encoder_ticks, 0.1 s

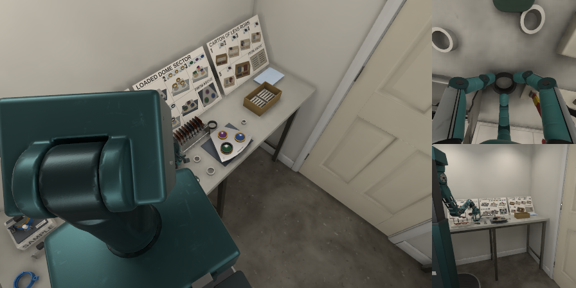R joints 13 19 94 -40 -100 -113, 467 -161 15, 0 0 -100, 3 100 0, 38, tips 0 -27 151, 24 14 151, -24 14 151. Torso joints 714. Base. Camera -91 -41 965, 48 -30 -82, -51 -86 2
2196,2263,3114,1594,910,760,38,0,-27,151,24,14,151,-24,14,151,714,0,0,2048

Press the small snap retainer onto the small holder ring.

2196,2264,3115,1594,909,760,24,0,4,134,-15,-8,123,15,-8,123,714,0,0,2048
